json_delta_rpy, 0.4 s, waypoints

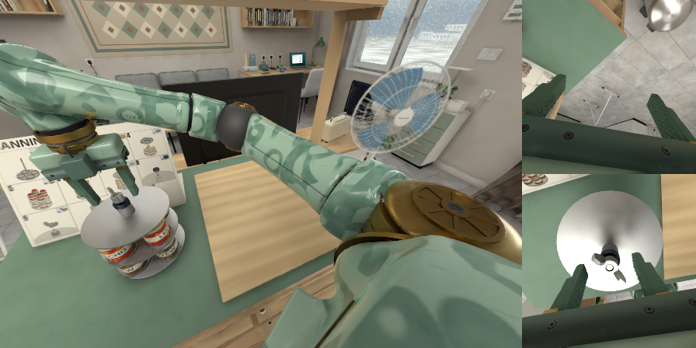R 565 -82 221, 1 0 -100, -48 -88 0, 61. L 443 315 309, 43 -1 -90, -1 100 -1, 110. Base. Head -52 39. Camera 161 -67 488, 48 -61 -63, -78 -62 0

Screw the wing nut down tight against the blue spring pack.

{"right": {"position": {"x": 0.0, "y": -0.2, "z": 0.5}, "rotation": {"roll": 0.0, "pitch": 0.4, "yaw": 55.5}}, "left": {"position": {"x": -0.1, "y": 0.0, "z": 0.1}}, "base": {"forward": 0.1, "left": 0.0, "turn_left": 0.0}}
